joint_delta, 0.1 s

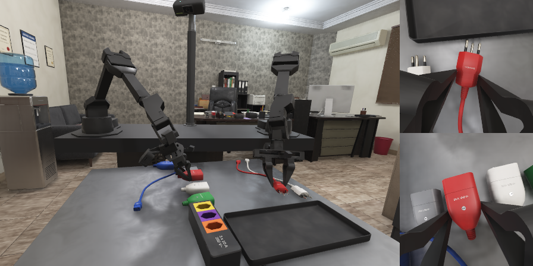R joints 43 45 83 32 41 104, 412 -53 29, -5 42 -90, 99 11 0, 43. L joints 32 36 100 162 -22 32, 507 222 38, 39 -10 -91, -26 -97 0, 31. Camera 994 -90 296, -97 13 -20, 12 99 3

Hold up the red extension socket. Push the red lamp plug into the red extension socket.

R491451531513506506490 L507418578402569566490
